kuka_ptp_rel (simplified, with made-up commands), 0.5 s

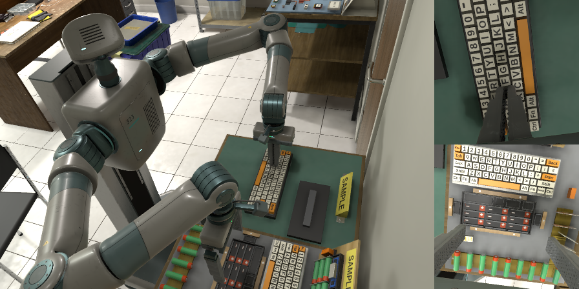R joints 107 55 -88 107 -76 102 52, 552 -324 214, 0 0 -100, 4 -100 0, 128. L joints 101 32 -106 114 95 -77 -8, 537 124 45, -1 1 -100, -100 -4 0, 5. Torso joints 600. Base. Camera 768 -664 972, -35 62 -70, 92 38 -13

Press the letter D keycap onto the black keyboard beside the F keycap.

R: PTP_REL {A1 -0.15, A2 0.13, A3 -0.05, A4 0.33, A5 -0.14, A6 -0.20, A7 0.14}
R: GRIP(128.0)
L: PTP_REL {A1 7.07, A2 -0.31, A3 4.49, A4 -1.87, A5 9.05, A6 -5.45, A7 -1.91}
L: GRIP(80.4)
SET_torso({t1 2.5})
